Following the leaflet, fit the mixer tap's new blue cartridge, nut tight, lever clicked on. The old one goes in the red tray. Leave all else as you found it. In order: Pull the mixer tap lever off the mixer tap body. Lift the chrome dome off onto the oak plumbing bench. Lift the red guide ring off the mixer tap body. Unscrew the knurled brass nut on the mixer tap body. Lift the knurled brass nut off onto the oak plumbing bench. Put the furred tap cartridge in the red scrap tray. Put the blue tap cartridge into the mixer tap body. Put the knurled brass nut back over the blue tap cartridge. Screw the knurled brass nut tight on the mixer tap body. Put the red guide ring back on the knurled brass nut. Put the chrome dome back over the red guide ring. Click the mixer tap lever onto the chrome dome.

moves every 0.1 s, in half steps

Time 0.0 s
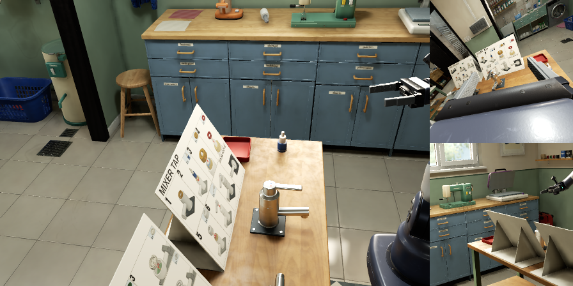C536 R606634485401510500502519598110e631583421

R498500500500500500470
R489502504500500498500
R472506510501500496500
R446512516503500493500
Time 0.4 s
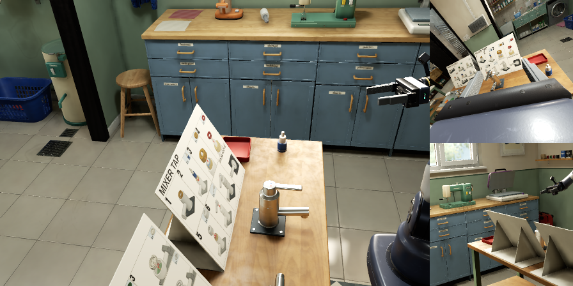C536 R601635486401512500503518598083e630583421

R423518523502502489500
R405524524501502487500
R398526522503502485500
R397528516503504485500
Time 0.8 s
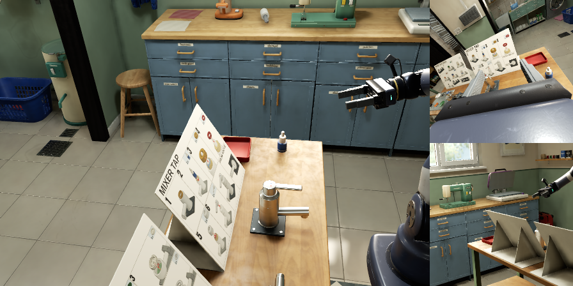C536 R584640490402520501505516599080e626583420

R397530508503504483500
R397532497504504481500
R399534487504504481500
R402536474504504481500
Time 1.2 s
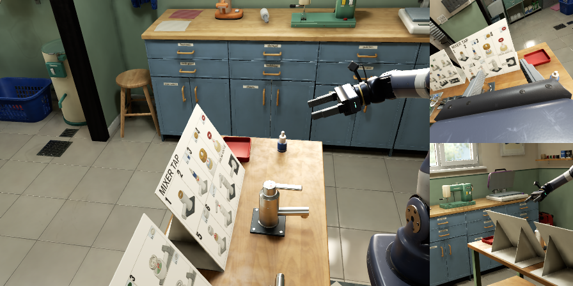C536 R559648489406534504509512599080e621582417

R410538460504502479500
R420538441506502478500
R434536428506504478500
R446536418504504479500
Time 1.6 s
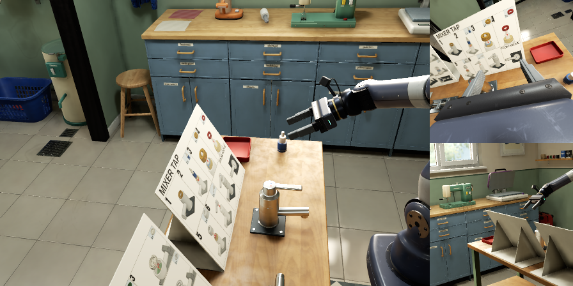C536 R544655478412547507512507599080e621581408

R456534407504502479500
R469532404502502481500
R479530400503502483500
R488528404503502485500
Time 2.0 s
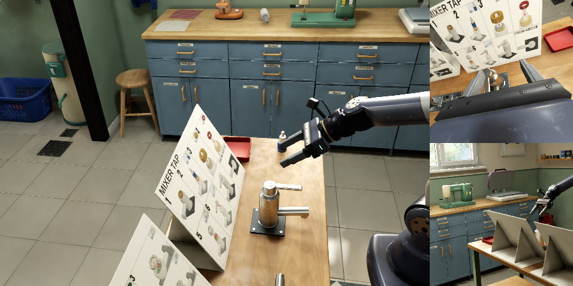C536 R536663454420559511515502599080e628582396

R494522413501502487500
R498516433502500489500
R498512453501500494500
R498506474499500496500
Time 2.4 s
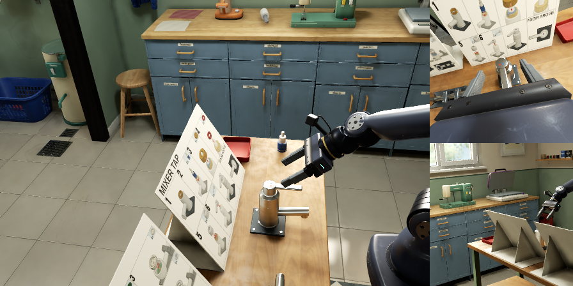C536 R536665442424564513516500599080e638583392

hold
R500500500
hold
hold
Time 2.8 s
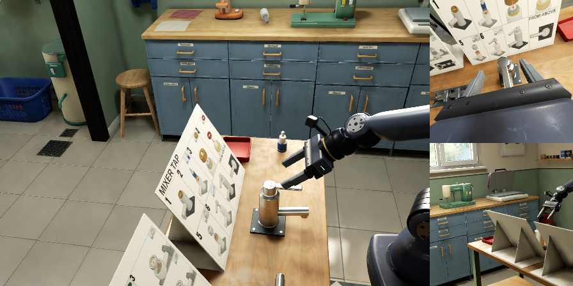C536 R536666440424564512516500599080e639584392

R498500500500500500478
R488506503
R475514507
R459528511
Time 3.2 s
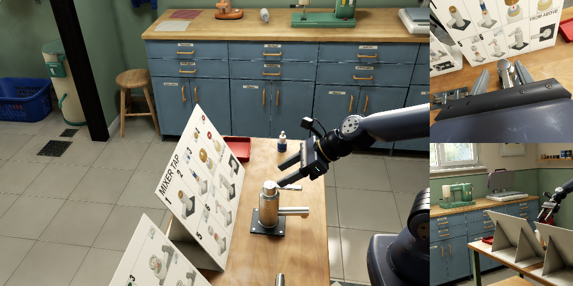C536 R532668441424564512516500599058e636583395

R451538510
R461540508
R475538507500498502500
R491532504
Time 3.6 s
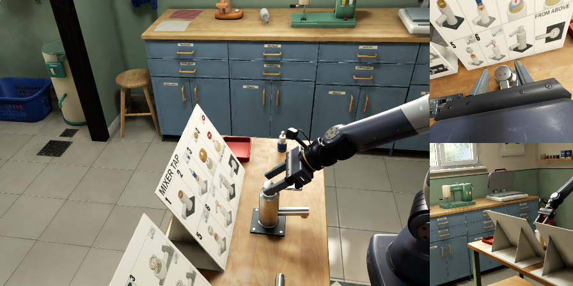C536 R525676443425565512516500599058e622581404

R497524503
R500512500
hold
hold
R500500500
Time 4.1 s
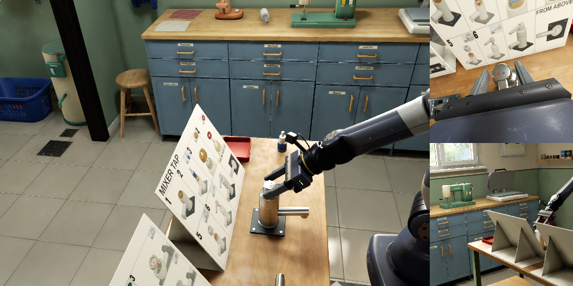C536 R524679443424564512516500599058e619581406

hold
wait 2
R504502499
R506504499500502500460
R504502499500502500460
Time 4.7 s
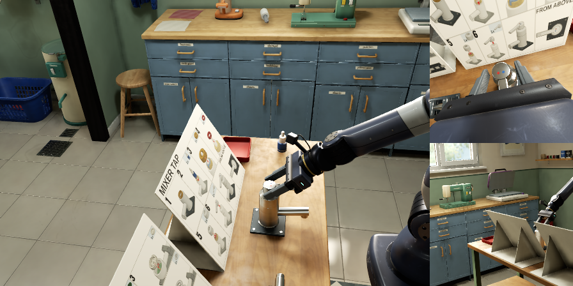C536 R525680443424564512516500599058e619581406

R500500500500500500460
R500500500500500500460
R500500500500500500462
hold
